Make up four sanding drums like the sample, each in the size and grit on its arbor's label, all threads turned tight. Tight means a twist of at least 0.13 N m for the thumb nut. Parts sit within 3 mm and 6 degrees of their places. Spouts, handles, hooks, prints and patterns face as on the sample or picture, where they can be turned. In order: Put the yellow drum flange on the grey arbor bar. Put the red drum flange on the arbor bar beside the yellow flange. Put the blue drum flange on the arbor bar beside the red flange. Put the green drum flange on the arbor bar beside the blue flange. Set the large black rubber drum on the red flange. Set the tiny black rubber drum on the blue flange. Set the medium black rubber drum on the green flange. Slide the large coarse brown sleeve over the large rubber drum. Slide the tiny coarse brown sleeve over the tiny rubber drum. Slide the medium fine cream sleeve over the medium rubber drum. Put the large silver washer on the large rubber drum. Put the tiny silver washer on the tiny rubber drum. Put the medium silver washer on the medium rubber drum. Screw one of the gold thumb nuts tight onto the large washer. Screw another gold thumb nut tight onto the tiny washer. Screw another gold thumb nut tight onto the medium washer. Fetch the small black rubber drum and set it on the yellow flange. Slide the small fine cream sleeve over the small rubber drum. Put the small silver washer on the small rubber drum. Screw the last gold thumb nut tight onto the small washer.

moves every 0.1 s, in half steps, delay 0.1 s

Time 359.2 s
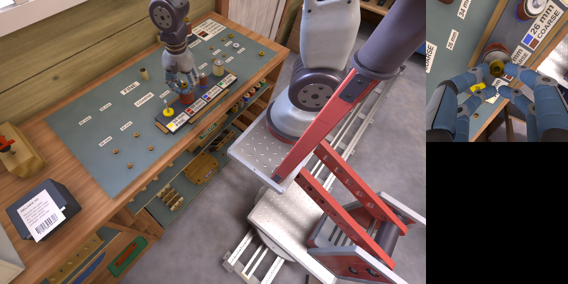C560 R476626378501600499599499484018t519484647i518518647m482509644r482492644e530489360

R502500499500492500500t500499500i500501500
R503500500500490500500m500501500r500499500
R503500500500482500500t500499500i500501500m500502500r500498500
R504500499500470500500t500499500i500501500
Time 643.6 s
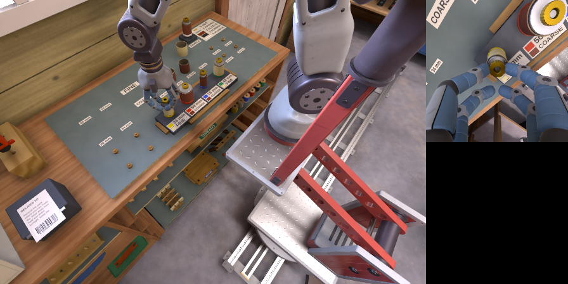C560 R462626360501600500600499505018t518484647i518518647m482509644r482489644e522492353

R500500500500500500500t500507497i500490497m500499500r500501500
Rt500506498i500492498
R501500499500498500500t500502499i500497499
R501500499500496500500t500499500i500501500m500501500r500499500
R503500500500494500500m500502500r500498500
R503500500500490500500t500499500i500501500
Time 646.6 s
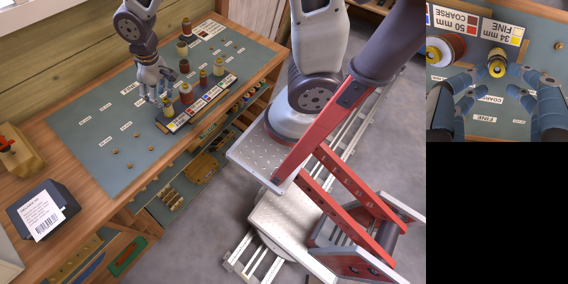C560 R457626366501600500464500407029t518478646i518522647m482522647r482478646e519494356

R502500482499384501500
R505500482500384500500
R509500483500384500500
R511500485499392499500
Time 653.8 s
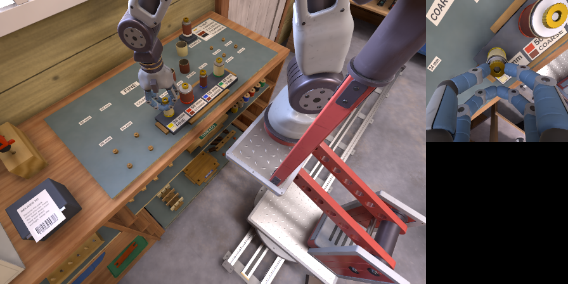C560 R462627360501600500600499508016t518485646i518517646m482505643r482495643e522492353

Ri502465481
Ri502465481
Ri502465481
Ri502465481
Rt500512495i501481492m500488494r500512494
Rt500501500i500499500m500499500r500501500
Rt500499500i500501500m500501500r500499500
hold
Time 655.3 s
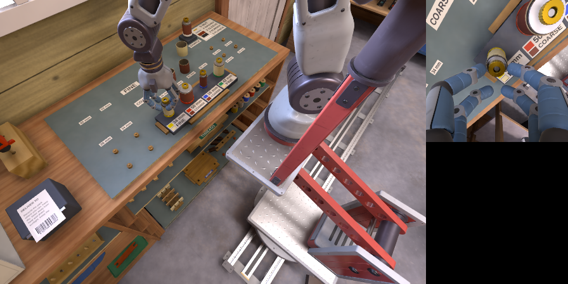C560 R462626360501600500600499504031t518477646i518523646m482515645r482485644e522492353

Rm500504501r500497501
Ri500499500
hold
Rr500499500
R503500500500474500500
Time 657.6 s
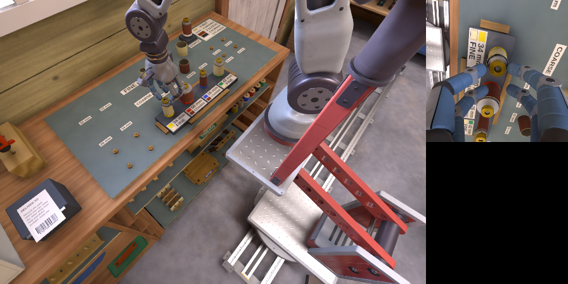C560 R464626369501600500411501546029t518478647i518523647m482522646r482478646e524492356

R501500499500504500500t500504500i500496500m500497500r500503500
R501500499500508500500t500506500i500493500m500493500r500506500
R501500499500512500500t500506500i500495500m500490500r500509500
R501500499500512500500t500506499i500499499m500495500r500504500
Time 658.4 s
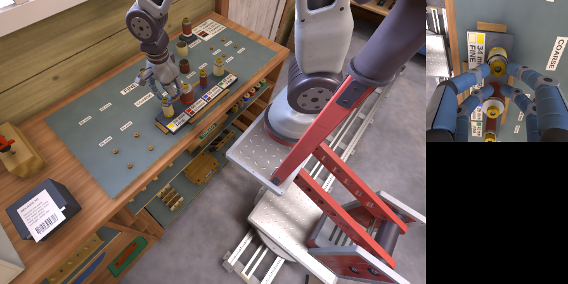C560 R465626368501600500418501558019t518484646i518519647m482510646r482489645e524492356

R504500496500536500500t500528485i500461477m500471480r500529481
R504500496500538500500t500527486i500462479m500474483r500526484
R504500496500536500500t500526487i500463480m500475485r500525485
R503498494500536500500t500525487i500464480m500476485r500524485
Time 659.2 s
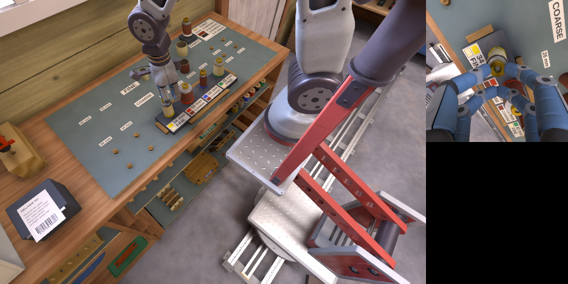C560 R466626366501600500459501591016t518485646i518517646m482505643r482495642e525491355

R503498494500538500500
R503500494500538500500
R500500494500536500500t501523488m500478487
R500498494500536500500
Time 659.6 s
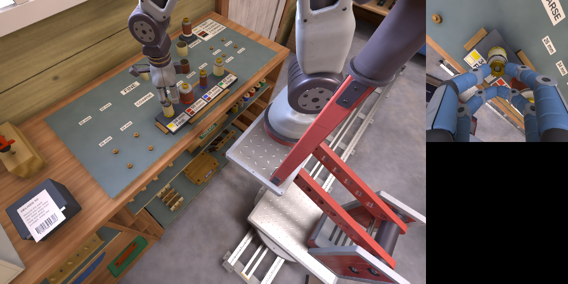C560 R466626365501600500485501599016t518485646i518517646m482505643r482495642e525491355

R500498494500538500500
R500500494500538500500
R500500494500536500500
R500498494500536500500
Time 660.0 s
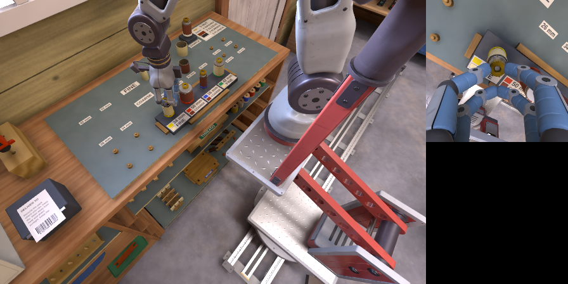C560 R466627364501600499512500599016t519485646i518517646m482505643r482495642e525491354

R497498494500538500500
R497500494500538500500
R497498494500536500500
R499498496500536500500
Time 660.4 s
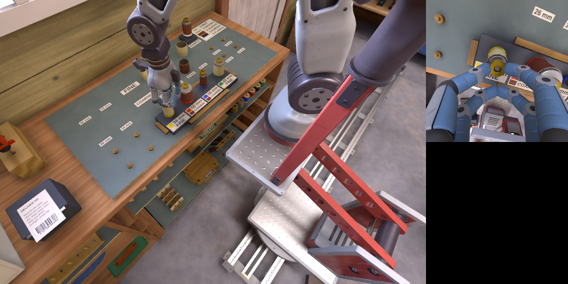C560 R466626363501600499539500592016t519485646i518517646m482505643r482495642e525491354

R497500494501538499500
R497500494503538500500
R496498496501538501500
R497498497500536500500
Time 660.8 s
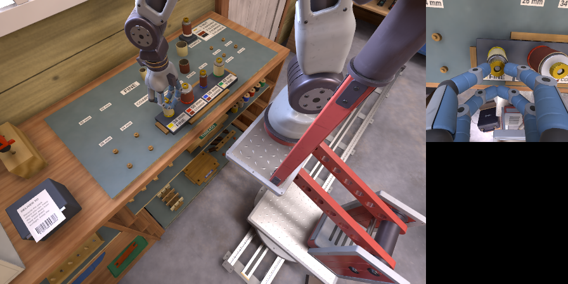C560 R465626361501600500563499578016t519485646i518517646m482505643r482495642e524491353

R497500497500536500500
R496498496500538500500
R496498496500538500500
R496500498500538500500
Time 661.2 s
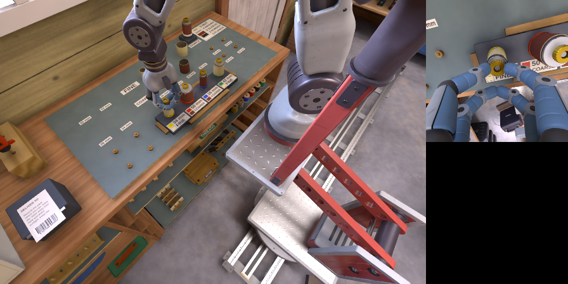C560 R464626361501600500581499558016t519485646i518517646m482505643r482495642e524492353

R496498498500536500500
R496498498500536500500
R496498498500538500500
R496498498500538500500
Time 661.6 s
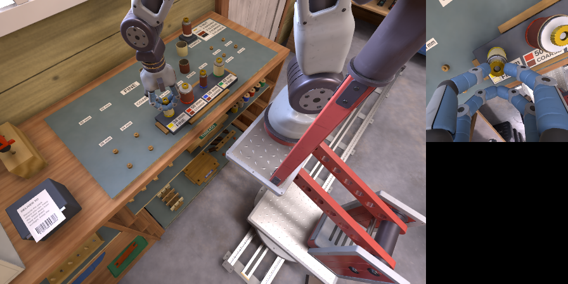C560 R463626360501600499594499534016t519485646i518517646m482505643r482495642e523492353

R496500498500538500500
R496500498503538500500
R497498500501528499500
R500498500500514500500t499524488i501466482m500477486
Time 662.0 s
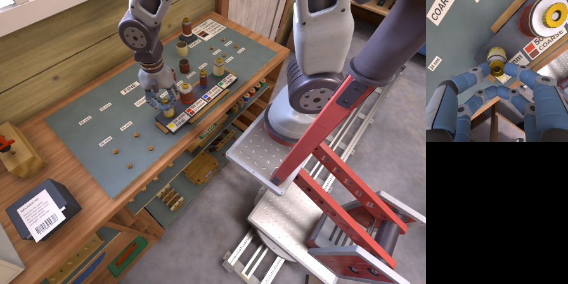C560 R462627360501600500600499508016t519485646i518517646m482505643r482495642e522492353

hold
hold
R500500500
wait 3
Rt500521490i501471486m500480489r500519489
Rt500509496i500487495m500491496r500508496
Rt500499500i500500501m500501500r500499500
Ri500501500m500501500r500499500
Rm500502500r500499500
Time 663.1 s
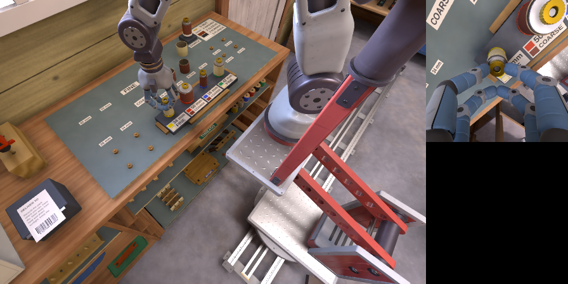C560 R462626360501600500600499504020t518483647i518518647m482507643r482493643e522492353

Rt500500499r500499500
Rt500498500i500501500m500502500r500498500
Rt500494500i500505500m500508501r500492501
Rt500494500i500506499m500512502r500489502
Rt500497500i500504499m500511502r500490502
Ri500501500m500508502r500493502
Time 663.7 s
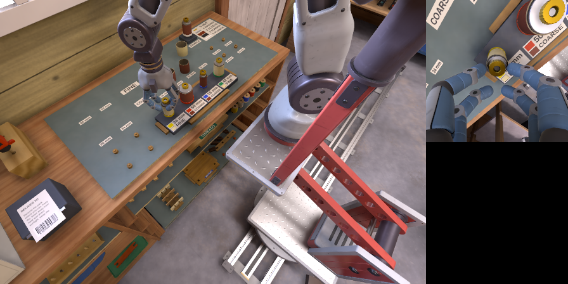C560 R462627360501600500600499504030t518477646i518523646m482516645r482484644e522492353

Ri500499500r500495501
Rm500503501r500497501
Rr500498501
Ri500499500
R500500500500498500500
R506500500500462500500
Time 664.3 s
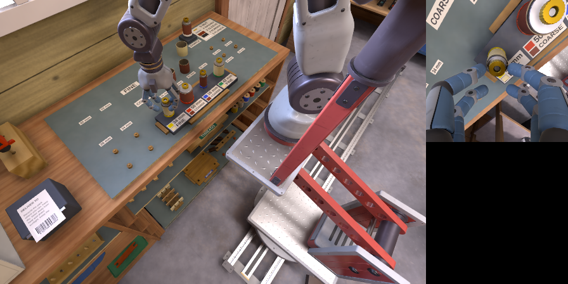C560 R462627360501600500600499504030t518477646i518523646m482522646r482478646e522492353

R514500504500414500500
R519498507500388500500
R517498509500382500500
R514500512500380500500
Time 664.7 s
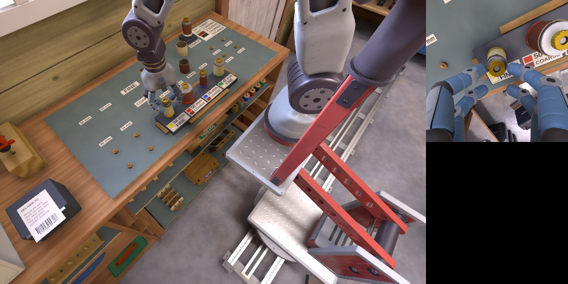C560 R464626361501600500585499552029t518477646i518522646m482522646r482478647e524492353

R509500516499380499500
R506500519499380499500
R502500520500380500500
R498500518499380501500
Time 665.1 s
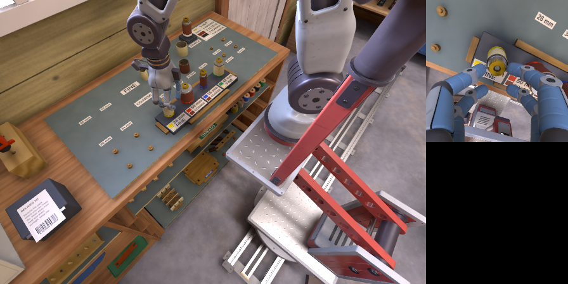C560 R466626364502600500514500599029t518477646i518522646m482522646r482478647e525491354

R495500518500382500500
R491500517500382500500
R488500514500384500500
R491500508500420500500
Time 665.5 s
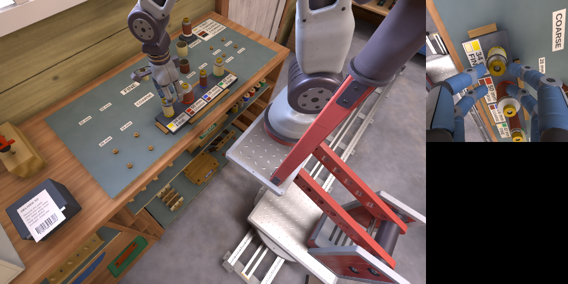C560 R465626368501600500434501575029t518477646i518522646m482522646r482478647e525492356

R497500503500466500500
R500500500500492500500
hold
Rm500499500r500501500
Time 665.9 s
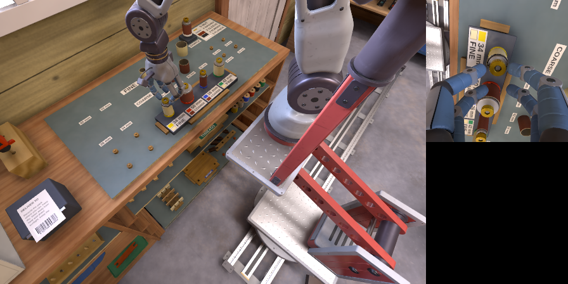C560 R464626369501600500411501546029t518477646i518522646m482522646r482478647e524492356

R500500500500506500500t500504500i500496500m500496500r500505500
R500500500500510500500t500508500i500493500m500493500r500508500
R501500499500512500500t500510500i500490500m500496500r500505500
R501500499500512500500t500505500i500501500m500495500r500505500
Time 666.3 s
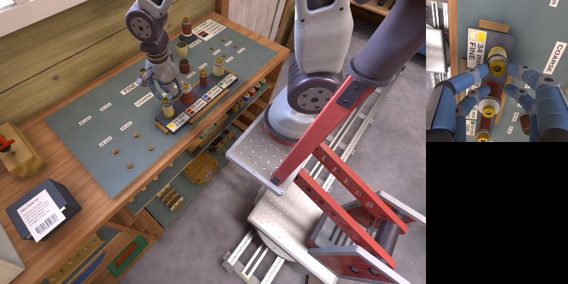C560 R464626369501600500414501550021t518482647i518519647m482518646r482483647e524492356

R501500499500512500500t500499500m500495500r500505500
R501500499500514500500r500504500
R503500497500522500500t500511496i500485495m500490496r500511495
R503500497500530500500t500522491i500470488m500477488r500523487
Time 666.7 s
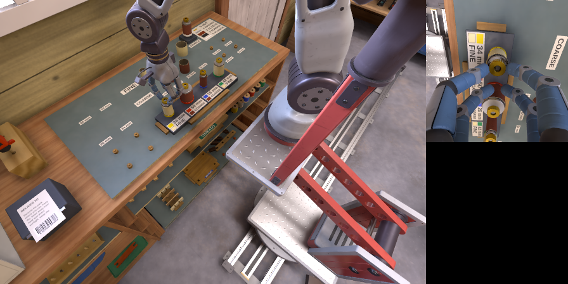C560 R465626368501600500419501559023t518482647i518520646m482513646r482488647e524492356

R504500496500536500500t500530485i500460478m500467479r500533478
R503500494500538500500t500528485i500462479m500474483r500526483
R503500494500538500500t501527486i500463480m500476485r500524485
R503500494500536500500t501525487i500465481m500477486r500522486
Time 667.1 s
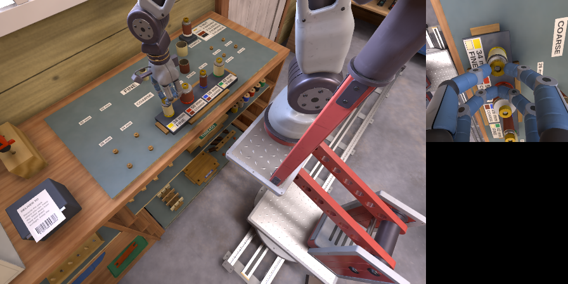C560 R465626367501600500437501578016t518485646i518517646m482505643r482496642e524492356

R503500494500536500500i500466483m500478487r500521488
R502500496500538500500t500524488i500467483m500479488
R502500496500538500500t500523488m500480488r500520488
R502500496500536500500i500468484r500520489
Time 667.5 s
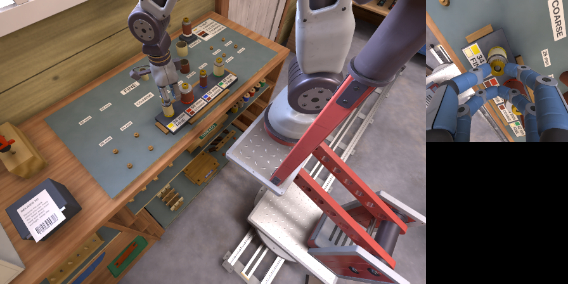C560 R466626366501600500461501592016t518485647i518517646m482506643r482495642e525491355

R500500494500536500500t500523489
R500500494500538500500
R500500494500538500500
R500500494500538500500m500481489r500519489
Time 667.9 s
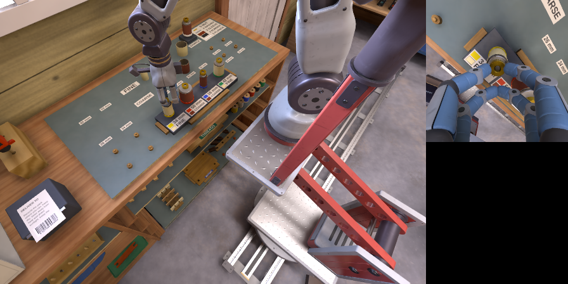C560 R466626365501600500487501599016t518485647i518517646m482506643r482495643e525491355

R500500494500536500500
R499500496500536500500t500522489i500469485
R499500496500538500500
R499500496501538499500
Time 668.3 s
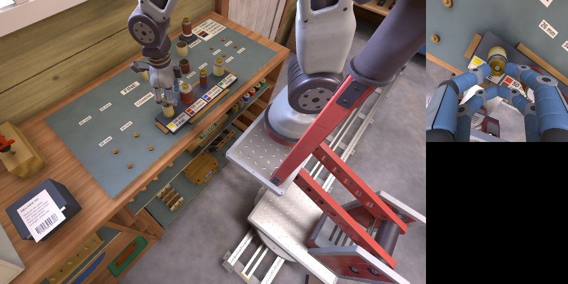C560 R466626364501600499514501599016t518485647i518517646m482506643r482495643e525491354

R497500494501538499500
R497500494500536500500
R499500496500536500500
R499500496500538500500
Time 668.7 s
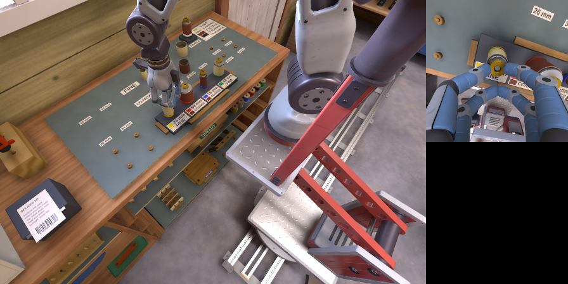C560 R466626362501600500544500590016t518485647i518517646m482506643r482495643e525491354

R497500497500538500500
R496500496500538500500
R496500496500538500500
R497500497501536501500
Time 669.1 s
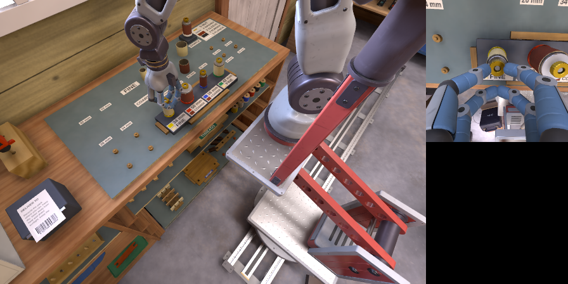C560 R465626361501600499564500577016t518485647i518517646m482506643r482495643e525491354

R497500497501536501500
R496500496501538499500
R494500497500538497500
R496500498500538500500
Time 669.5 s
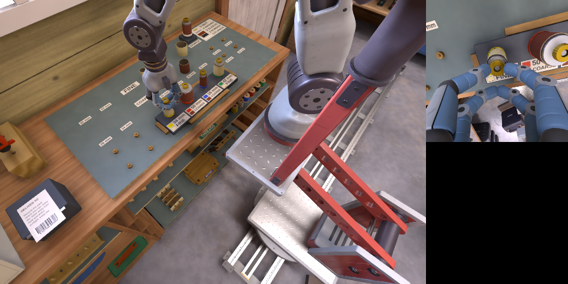C560 R464626361501600500583499556016t518485646i518517646m482506643r482495643e524492353

R496500498500538500500
R496500498500536500500
R496500498500536500500
R496500498500538500500
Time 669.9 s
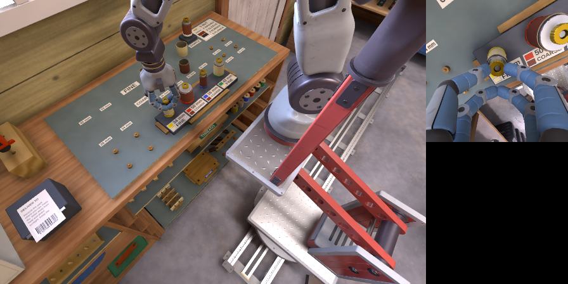C560 R463626360501600500595499532016t518485647i518517646m482506643r482495643e523492353

R496500498500538500500
R496500501500536500500
R497500500500524500500
R500500500500510500500
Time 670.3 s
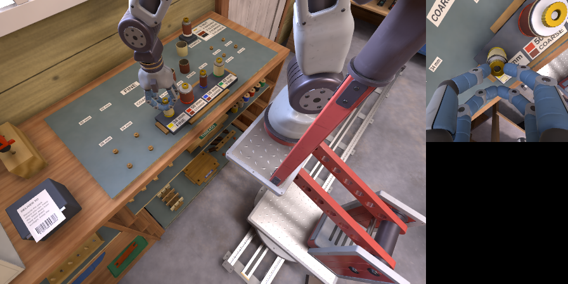C560 R462626360501600500600499506016t518485647i518517646m482506643r482495643e522492353

hold
hold
Rt501514494i500481492m500488494r500512494
Rt500502499i500496499m500498499r500502499
Rt500499500i500501500m500501500r500499500
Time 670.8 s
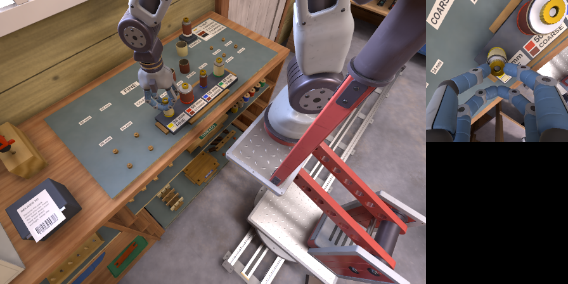C560 R462626360501600500600499504017t518484647i518517646m482506643r482495643e522492353

hold
Rt500500499i500501500
Ri500501500m500500499r500499500
Rt500497500i500504500m500503500r500497500
Rt500494500i500506500m500510502r500489502
Ri500505500m500512503r500488503
Rt501498500i500502500m500510503r500489503
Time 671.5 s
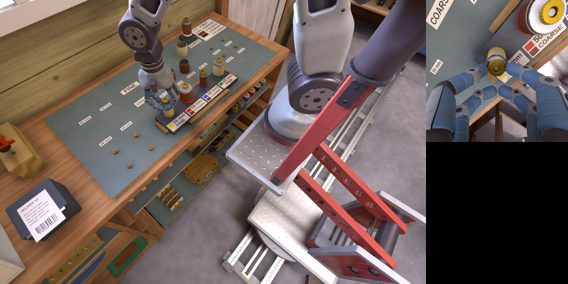C560 R462626360501600500600499505026t518479647i518522646m482511644r482490643e522492353

Ri500499500m500506502r500493502
Ri500498500m500504501
hold
hold
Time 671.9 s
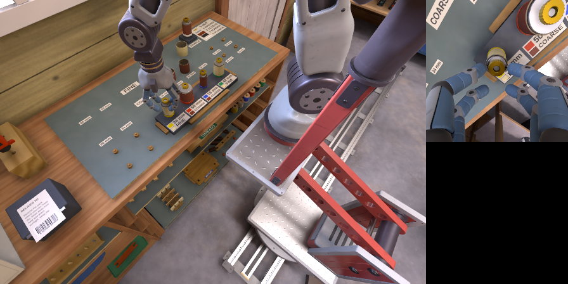C560 R462626360501600500600499504030t519477647i518523646m482521647r482479646e522492353

R507500502500452500500r500499500
R514500504500404500500
R517498507500384500500
R515498511500382500500
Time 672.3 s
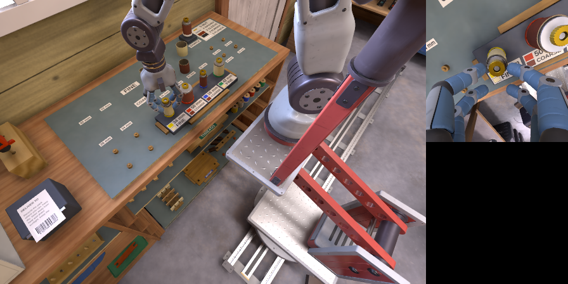C560 R464626361501600500588499547029t519477647i518522646m482522647r482478647e523492353

R515500514500380500500
R509502516500380500500
R506500519500380500500
R502500520499380499500
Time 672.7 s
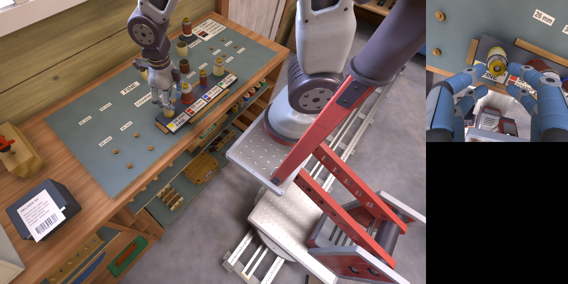C560 R466626364501600500521500598029t519477647i518522646m482522647r482478647e525491354

R498500518499380499500
R493500517500382500500
R491500517500382500500
R488500514500388500500
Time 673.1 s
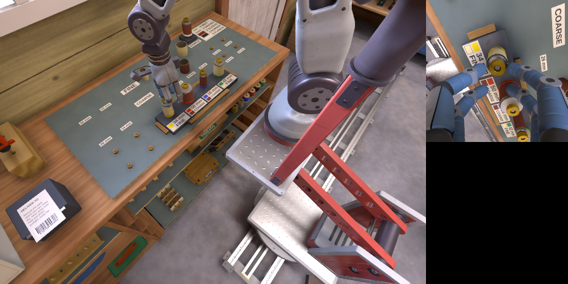C560 R466626367501600500439501579029t519477647i518522646m482522647r482478647e525491355

R491500505500428500500
hold
R500500500500496500500
hold
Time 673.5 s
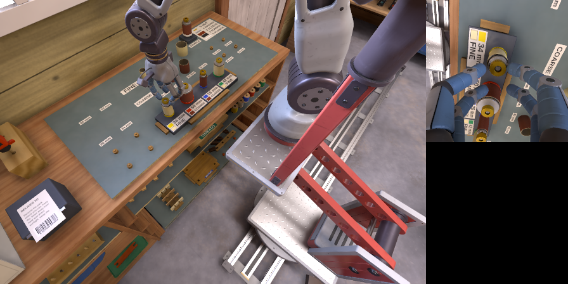C560 R464626368501600500412501547029t519477647i518522646m482522647r482478647e524492356

hold
R500500500500506500500t500502500i500499500m500498500r500502500
R500500500500512500500t500505500i500495500m500495500r500505500
R501500499500512500500t500509500i500492500m500495500r500508500
R501500499500510500500t500505500i500495500m500495500r500505500
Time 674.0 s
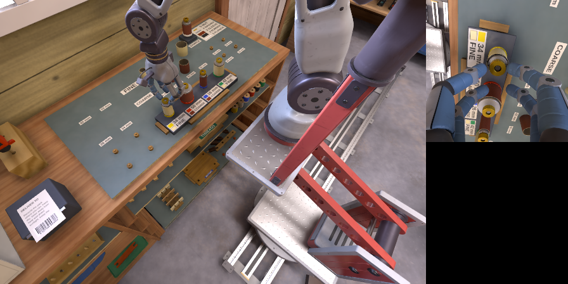C560 R464626369501600500413501550026t519479647i518521646m482520647r482480647e524492356

R501500499500512500500i500501500m500495500r500505500
R501500499500516500500t500500499m500495500r500504500
R503500497500524500500t500507497i500490496m500493497r500508497
R504500496500532500500t500518493i500474490m500479490r500521490
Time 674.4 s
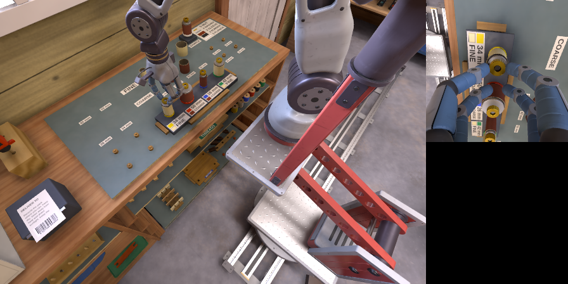C560 R465626368501600500419501558022t519483647i518520647m482515647r482486647e524492356

R504500496500536500500t500527487i500463480m500469481r500532480
R504500496500536500500t500528485i500461477m500471481r500528481
R503500494500538500500i500461478m500474483r500526483
R503500494500538500500t500526486i500463479m500475484r500524484
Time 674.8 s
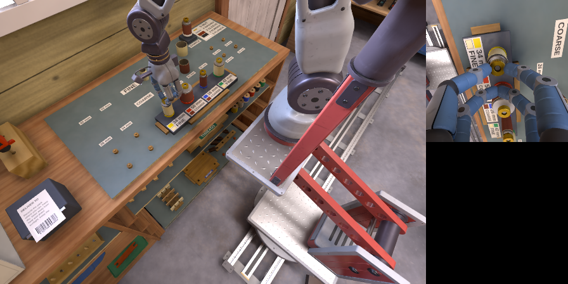C560 R465626367501600500435501576016t519485646i518517646m482506642r482496642e524492356

R503500494500536500500t500526487i500463480m500476485r500524485
R503500494500536500500t500525487i500464480m500476486r500523486
R502500496500538500500
R502500496500538500500i500464481m500477486
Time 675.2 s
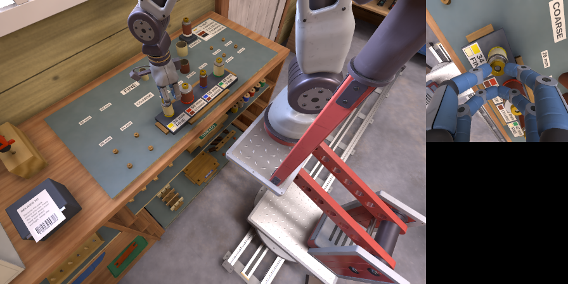C560 R466626366501600500458501591016t519486646i518517646m482506642r482496642e525491355

R502500496500538500500
R500500494500538500500i500465481
R500500494500536500500
R500500494500536500500
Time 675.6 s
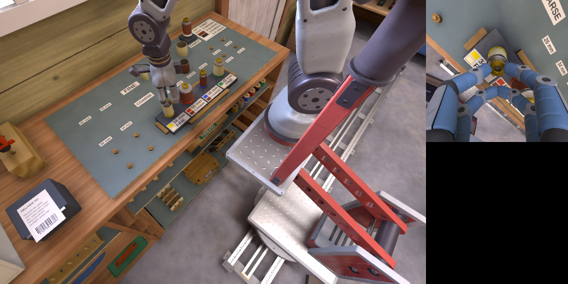C560 R466626365501600500485501599016t518486646i518517646m482505643r482496642e525491355

R500500494500538500500t500524488i500465482m500478487r500522487
R500500494500538500500
R499500496500538500500
R499500496500538500500
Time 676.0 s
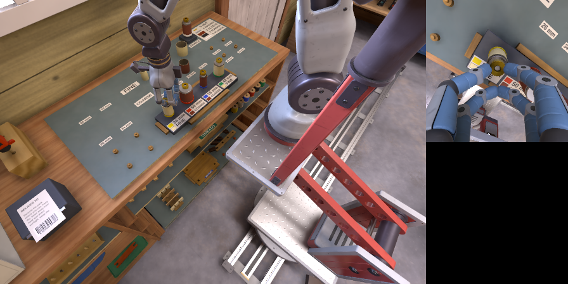C560 R466626364501600499512500599016t518485646i518517646m482505643r482495642e525491354

R499500496500538500500
R499500496501536499500
R499500496501528499500i499466482
R500500497500518500500
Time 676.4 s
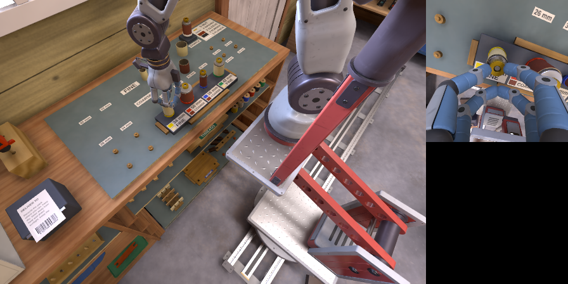C560 R466626363501600500538500592016t518485646i518517646m482505643r482495642e525491354

R500500500500514500500
R500500500500512500500i499467483m500479488r500521488
R500500500500512500500
R500500500500498500500
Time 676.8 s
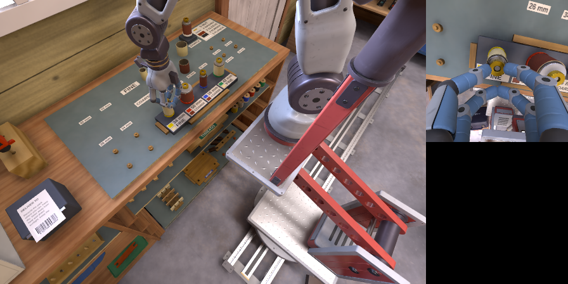C560 R466626362501600500548500587016t517485646i518517646m482505643r482495642e525491354

hold
Ri499467483
Ri499467483
Ri498467483
Rt501517493i499476490m500485492r500515492
Rt500505498i500492498m500495498r500505498
Rt500499500i500500501m500501500r500499500
Ri500501500
hold
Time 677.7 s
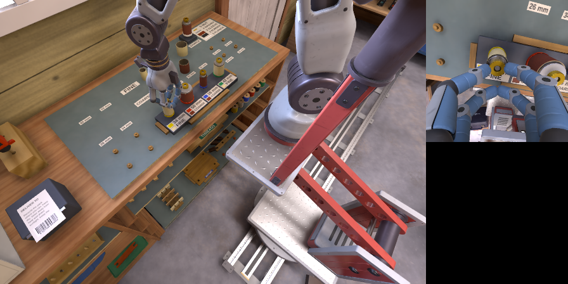C560 R466626362501600500548500588018t517484647i518518647m482507643r482494643e525491354

Rt500500499i500500499m500500499r500500499
Rt500497500i500503499m500503500r500497500
Rt501492500i500507500m500510502r500489502
Rt501492500i500507500m500513503r500486503
Rt501496500i500504500m500512503r500488503
